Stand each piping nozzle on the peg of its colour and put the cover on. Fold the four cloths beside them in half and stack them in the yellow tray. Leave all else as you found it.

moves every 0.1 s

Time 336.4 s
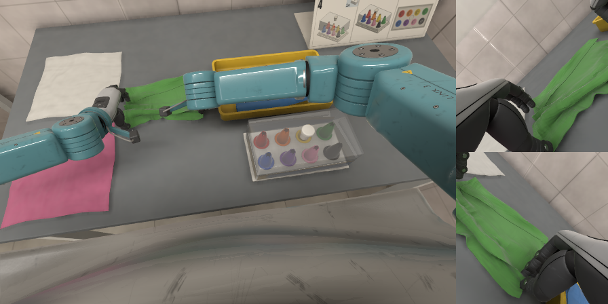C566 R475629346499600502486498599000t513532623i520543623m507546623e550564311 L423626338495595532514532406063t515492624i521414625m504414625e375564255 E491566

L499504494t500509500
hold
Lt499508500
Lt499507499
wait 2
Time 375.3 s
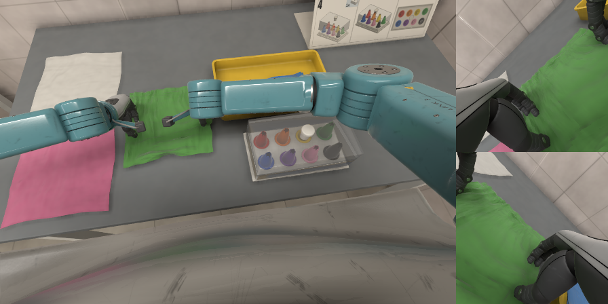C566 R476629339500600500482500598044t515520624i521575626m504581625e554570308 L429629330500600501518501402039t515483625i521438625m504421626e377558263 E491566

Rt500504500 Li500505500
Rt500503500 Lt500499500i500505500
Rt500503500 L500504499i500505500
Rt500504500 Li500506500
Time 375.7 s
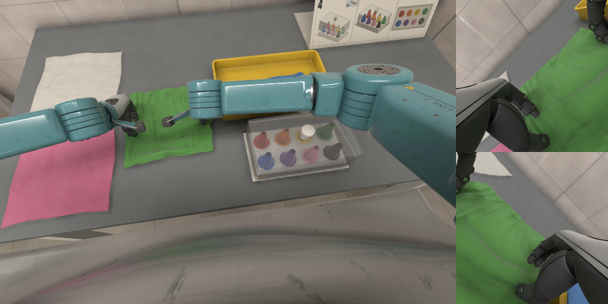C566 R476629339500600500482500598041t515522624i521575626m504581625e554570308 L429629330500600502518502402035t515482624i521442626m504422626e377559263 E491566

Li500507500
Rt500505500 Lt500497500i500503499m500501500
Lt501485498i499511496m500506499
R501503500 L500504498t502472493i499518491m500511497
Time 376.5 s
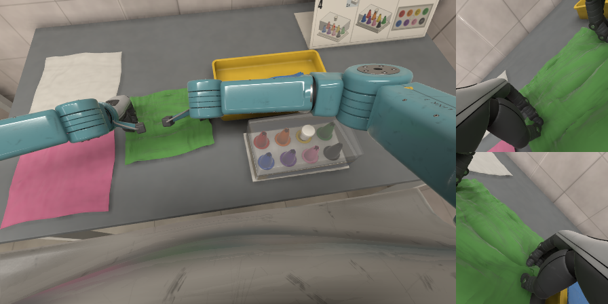C566 R476629339500600500482500598009t517543619i521560623m504576624e554570308 L429630329500600501518501402000t513462621i520456623m504438622e377559263 E491566

Ri500488496m500490498 L500503500t505480492i498517491m500504500
R501503500t502513494i500488496 Lt506479491m500504499
R500500501500500500500t502514495i500486496m500495500 L500500500t503502504i501496502m500498504
Rt502514494i499485495 Lt503501504m500499504
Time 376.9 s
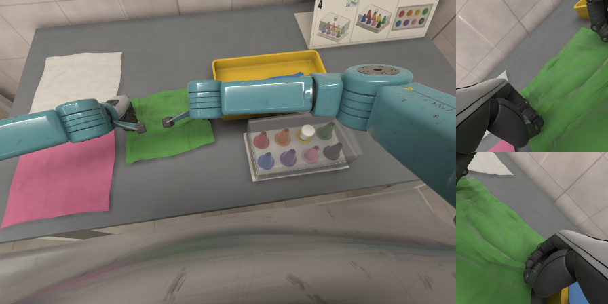C566 R476630339500600499481501598003t517546619i521560623m504566623e554570308 L429630330500600501518501402000t512461622i520457623m504441622e377559263 E491566

Rt502516493i499484494m500496499 Lt504499503
R500501500t502517492i498482493m500495498 Lt503496501m500503501
Lt503494500m500504500
Rt502517492m500495499 Lt503493500m500505500
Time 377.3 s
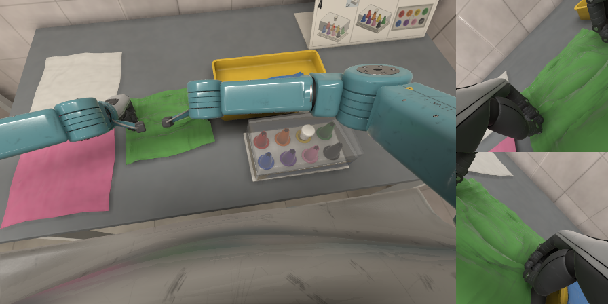C566 R476629339500600500481500598002t516546620i520560624m504565623e553570308 L429629330500600501518501402000t512461625i521452625m504442626e377559263 E491566

Rt502518492 Lt503492500m500505500
R501503501i500481493m501495499 Lm500506500
Rm501494498 Lt504486495i499508497m500506498
R501504501t503519491i500480492 Lt505473489i497516492m501510495
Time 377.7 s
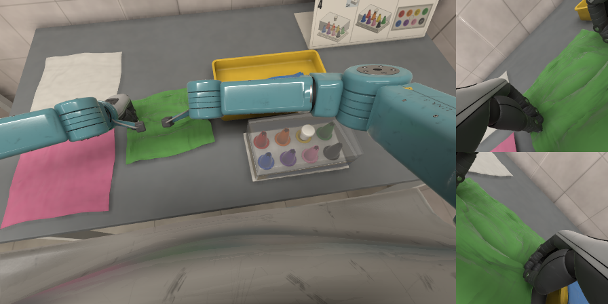C566 R476629339500600500481500598002t516546620i520560625m504565624e553570308 L429629330500600502518502402000t513459626i522451625m504444626e377559263 E491566

Rm500493498 Lt506462482i496523488m501514493
Ri501479492 Li496520489
L500504499
Rt503520490
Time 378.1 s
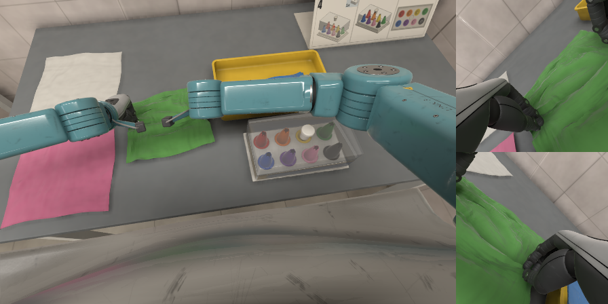C566 R476629339500600500481500598001t517546621i522560625m504564624e554570308 L429629330500600502518502402000t511456625i521456623m503443626e377559263 E491566

Rt502521489m500493497
Ri495482492
R501503500
hold
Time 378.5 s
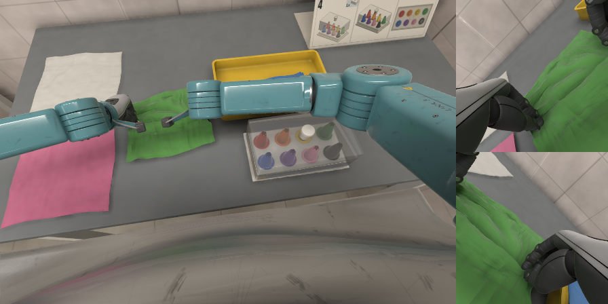C566 R475629339499600500481500598000t515547621i524557625m503564624e553570308 L429629330500600502518502402000t511456625i521457623m503443626e377559263 E491566

Rt504521490i496482492
Rm501493498
hold
Rt506521489i499480491
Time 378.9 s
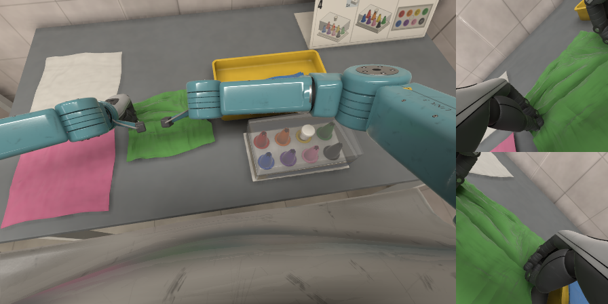C566 R475629338499600500481500598000t512547621i520558625m504564624e553570308 L429629330500600502518502402000t511455625i521457623m503443626e377559263 E491566

Ri500479491m501492497
hold
hold
Rm500492497
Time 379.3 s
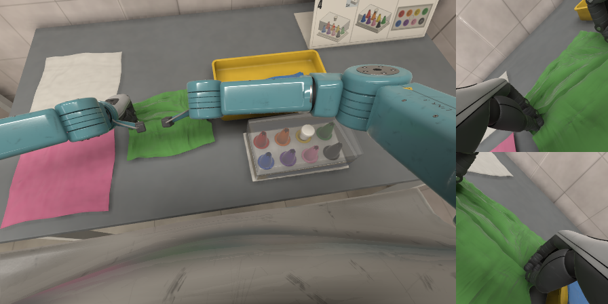C566 R476629339500600500481500598000t512547621i519557625m505563624e553570308 L429629330500600502518502402000t511455625i521457623m503443626e377559263 E491566

Rt507522489
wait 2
R501501501i500479491 L500502499
R501498501 L501499499
R501494501m500492497 L501495499
R501490500500501499500t506521489m500491496 L501491500
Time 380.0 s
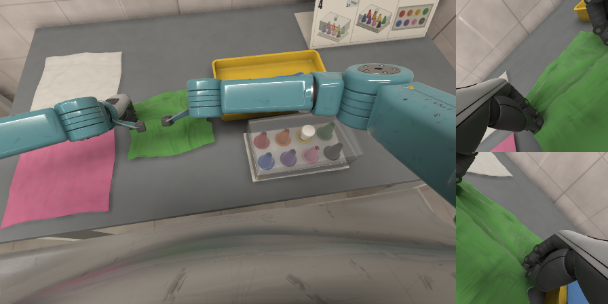C566 R476628338500600499481501598000t513550620i526550623m505562624e554570308 L429628329500600501518501402000t511455625i521456623m503443626e377558263 E491566

R500489500i494487493 L501488501
R499489500 L500488501
R500489500501500500500 L500489501
R501489500i495486493 L500489501
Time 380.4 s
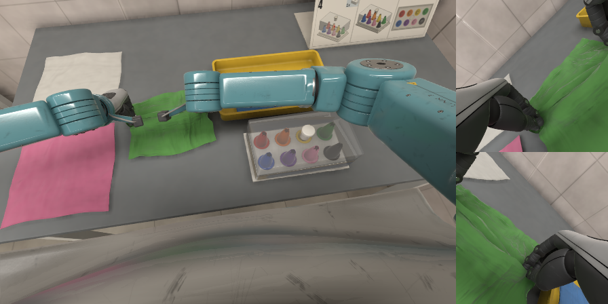C566 R476623338501600500482500598000t512551620i524551624m504562624e554568309 L430623330500600501518501402000t511455625i521456623m503443626e376556263 E491566

R500489500 L500489501
R500489500500501500500 L500489500500501500500
R500489499i493489494 L500489500
R500489499501501500500 L500489501
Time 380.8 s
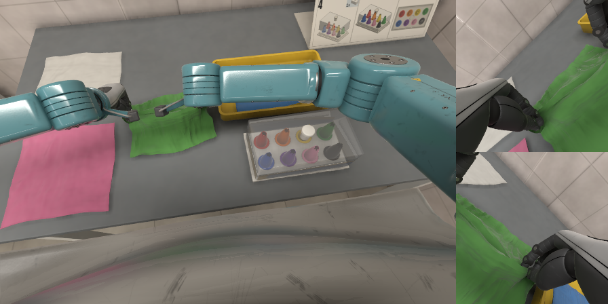C566 R476619338500600500483500599000t513551620i527549623m504562624e554567310 L430619330500600501517501401000t511455625i521456623m503443626e375554263 E491566

R500489500i493488494 L500490501
R499489500 L500490501
R500490500i495486493e500493504 L500490501500501500500
R500492500 L500491500
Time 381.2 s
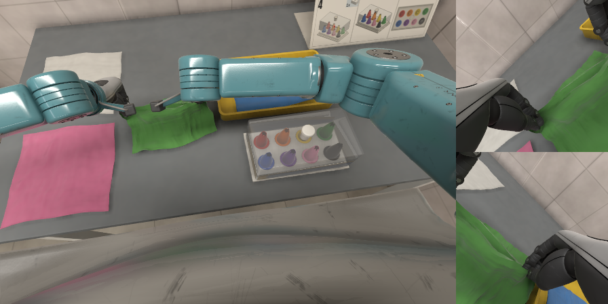C566 R476614338500600501484499599000t512551620i523551624m504562624e554565311 L430615330500600501517501401000t511455625i521456623m503443626e374553263 E491566

R500494500 L500494500
R500496500 L500496500
R500498500
hold
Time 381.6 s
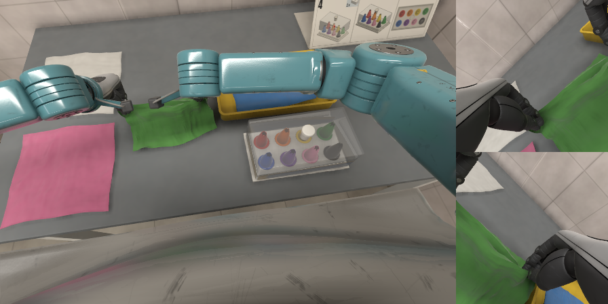C566 R476612338500600501484499599000t511551620i522551624m504562624e554564311 L430612330500600501516501401000t511455625i521456623m503443626e374552263 E491566

hold
R501494500501501500500 L500494501e499494501
R501488500 L500488501501500501500e497491501
R501481500 L499481501
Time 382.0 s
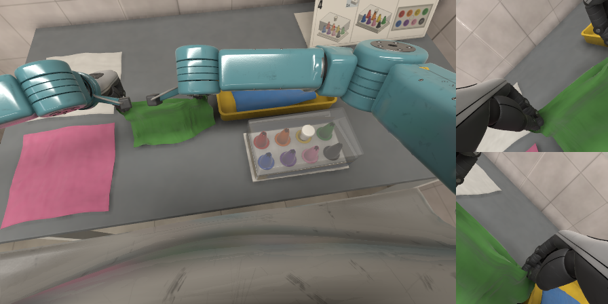C566 R476610338500600502485498599000t511551620i522551624m504562624e554563312 L430610331500600502516502401000t511455625i521456623m503443626e374550264 E491566

R501478499 L499478501500501500500
R501475500500501501500 L500475501500501500500
R501475500501501501500 L500475501
R503475500501501500500 L502475501501501500500
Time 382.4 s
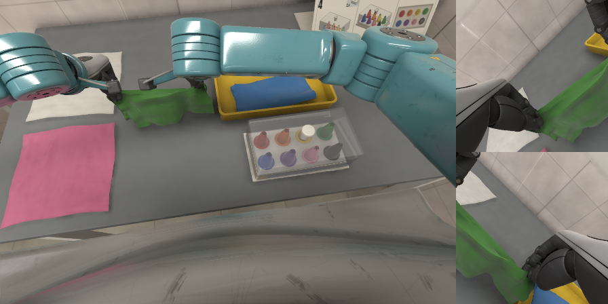C566 R476599338499600503485497599000t511551620i522551624m504562624e554559313 L430599331500600502515502401000t511455625i521456623m503443626e373546264 E491566

R505476500e503487505 L504476501
R509478501e507487505 L507477502
R513480502e511489504 L512479502500500501500
R518483503 L517483503
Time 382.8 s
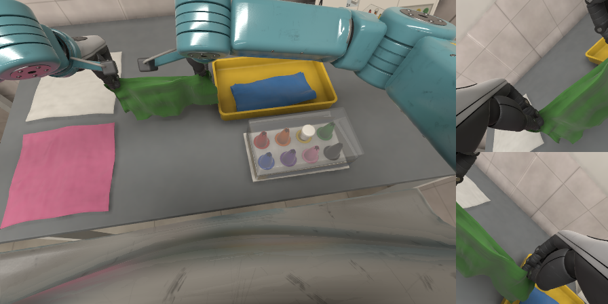C566 R481588339499600503486497599000t511551620i522551624m504562624e556554315 L434589332499600503514503401000t511455625i521456623m503443626e374542267 E491566

R520486503 L520487503
R523490503 L522490503
R524493503 L524493503e515496519
R525497503 L525496504
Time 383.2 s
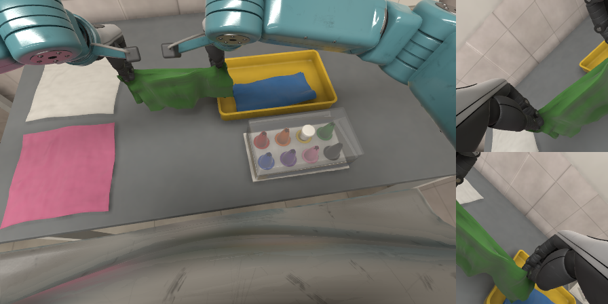C566 R489585340500600503486497599000t511551620i522551624m504562624e565552315 L442585333499600503514503401000t511455625i521456623m503443626e380541275 E491566

R525499503 L524498504
R525500503 L524500503
R524500503 L524500503
R525501503 L524501503
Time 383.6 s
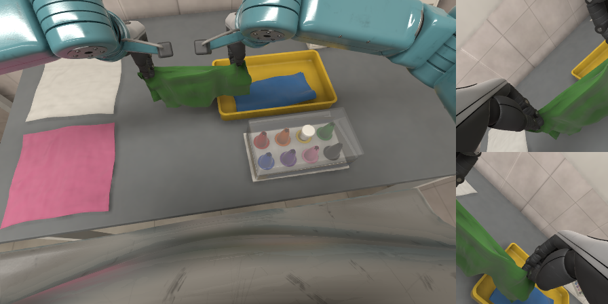C566 R501585341500600503486497599000t511551620i522551624m504562624e576552313 L454585335499600503514503401000t511455625i521456623m503443626e388542283 E491566

R525501503e526496492 L525501503
R525501504e526495491 L525501503
R525500504e525496490 L525501503
R525501503e524498489 L524501503
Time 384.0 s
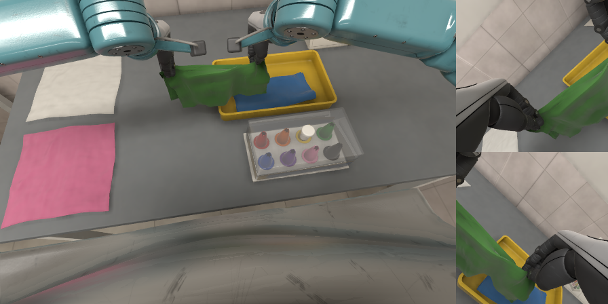C566 R512585343500600503486497599000t511551620i522551624m504562624e586551309 L465585336499600503514503401000t511455625i521456623m503443626e397543289 E491566

R525501503e525498488 L524500503
R525501503e525497487 L524500503
R525500503e523496487 L524500503
R525500503e522495486 L525501503
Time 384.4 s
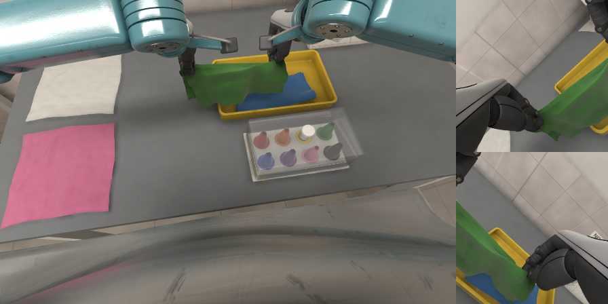C566 R522585344500600503486497599000t511551620i522551624m504562624e596549304 L476585337499600503514503401000t511454625i521456623m503443626e407543294 E491566

R525501503 L525501504
R525501504 L525501503
R525501504 L524501503
R525500503 L524501503e522497506
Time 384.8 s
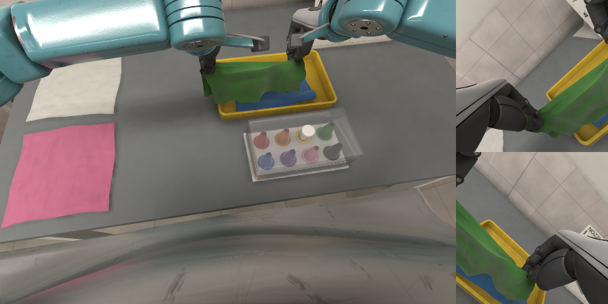C566 R533586346500600503486497599000t511551620i522551624m504562624e605547297 L486586339499600503514503401000t511454625i521456623m503443626e417544297 E491566

R525501503 L524501503
R525501503 L524500503
R525501503 L524500503
R525500504 L525500504
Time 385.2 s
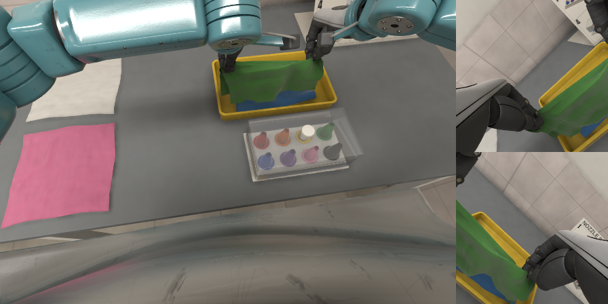C566 R542586347500600503486497599000t511551620i522551624m504562624e613545290 L495586340499600503514503401000t511454625i521456623m503443626e427543299 E491566

R525500503 L524500503
R523501503 L522500503e520492502
R519501503 L519500503e517486502
R514500502 L514500502e513490501
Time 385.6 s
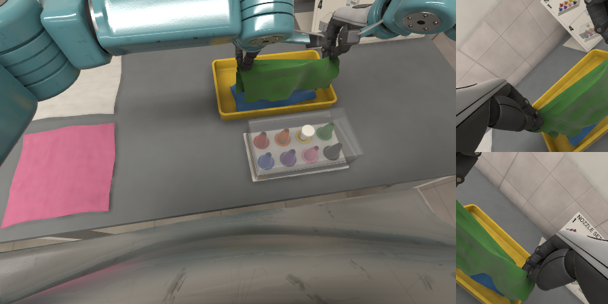C566 R552586348500600503486497599000t511551620i522551624m504562624e618542283 L506586342499600503514503401000t511454625i521456623m503443626e437540300 E491566

R510500501 L510500501e509496500
R506500501
L501500501
R500500500
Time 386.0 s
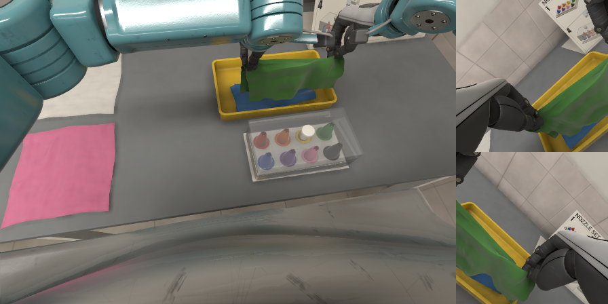C566 R555586348500600503486497599000t511551620i522551624m504562624e619541281 L508586342499600503514503401000t511454625i521456623m503443626e440539300 E491566

hold
hold
hold
hold
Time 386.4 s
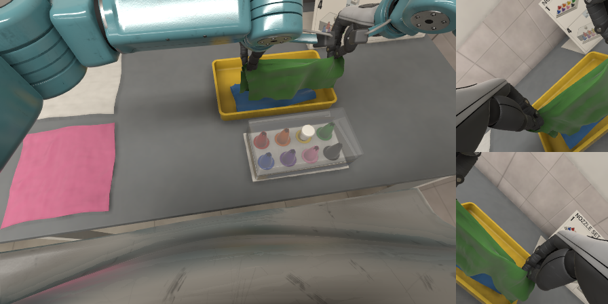C566 R554586348500600503486497599000t511551620i522551624m504562624e619541281 L508586342499600503514503401000t511454625i521456623m503443626e440539300 E491566

hold
hold
hold
hold
hold
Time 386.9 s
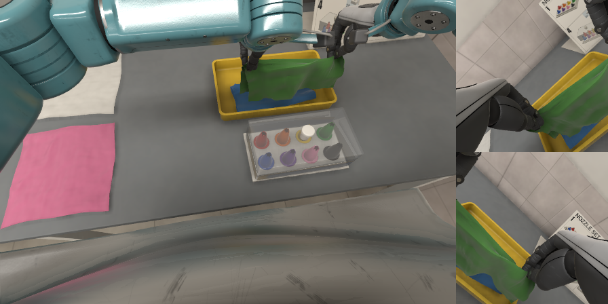C566 R554586348500600503486497599000t511551620i522551624m504562624e619541281 L508586342499600503514503401000t511454625i521456623m503443626e440539300 E491566

hold
hold
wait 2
R500502500 L500502499
R499504499 L499505498
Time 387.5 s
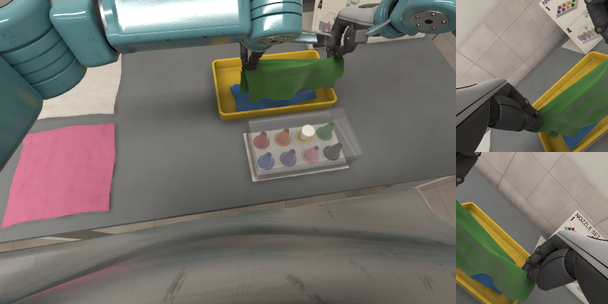C566 R554586348500600503486497599000t511551620i522551624m504562624e619541281 L508587342499600503514503401000t511454625i521456623m503443626e440539300 E491566

R498507499501500501500 L499507498
R498509499 L499509498
R498509499 L499510497501500500500
R498509499 L499510497
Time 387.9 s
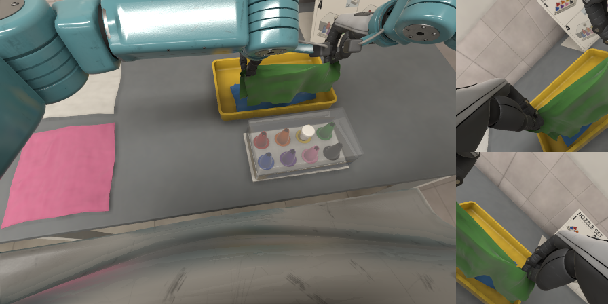C566 R553590348499600504486496599000t511551620i522551624m504562624e619543281 L507590341499600504514504401000t511454625i521456623m503443626e439541300 E491566

R498510499 L499510497
R498510499 L499510497
R498509500 L500510499500501500500
R499509501 L500509501
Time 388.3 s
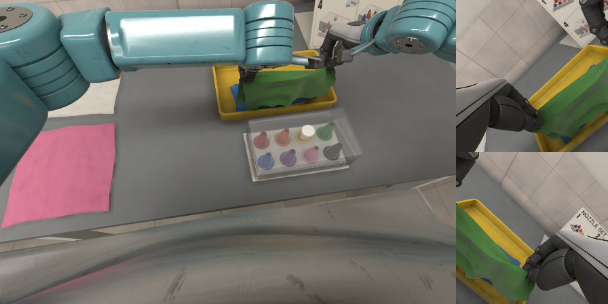C566 R553594348499600504486496599000t511551620i522551624m504562624e619544282 L507594340499600504514504401000t511454625i521456623m503443626e438544299 E491566

R499509502 L499509503500502500500
R499508504 L499508504
R499507506 L499507506500502500500
R499506507 L499506508
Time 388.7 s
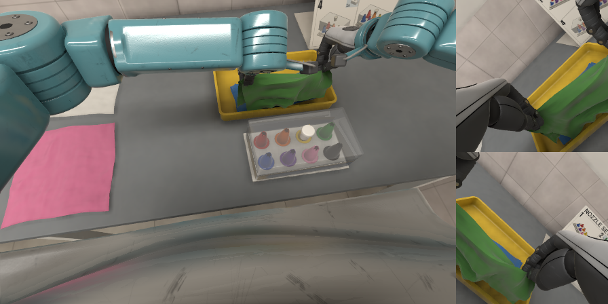C566 R552597349499600504486496599000t511551620i522551624m504562624e618546282 L507598341499600504512504401000t511454625i521456623m503443626e438546299 E491566

R500505508 L499507508500501500500
R499506507 L499507507
R499507505 L499508506501501500500e499510498
R499508504e498501503 L499508505e499512497
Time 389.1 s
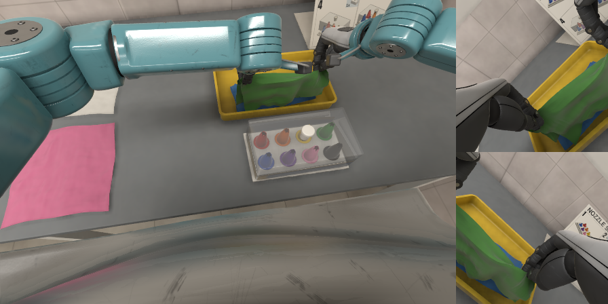C566 R552600352499600504486496599000t511551620i522551624m504562624e616547284 L506601345499600504510504401000t511454625i521456623m503443626e438548299 E491566

R500509503501501500500 L499508506500501500500
R500508503 L499508507
R500509503500500500500 L499508507500502500500
R500509504 L499506508
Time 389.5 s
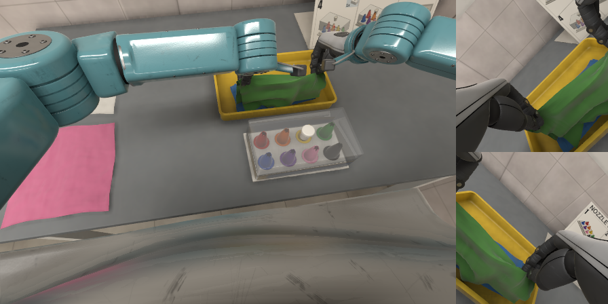C566 R552604354499600504486495599000t511551620i522551624m504562624e615548285 L506604347499600504508504400000t511454625i521456623m503443626e438551298 E491566

R499508505 L499505508
R499506507 L499505508500501500500
R499505508 L499505508
R499505508 L498506508
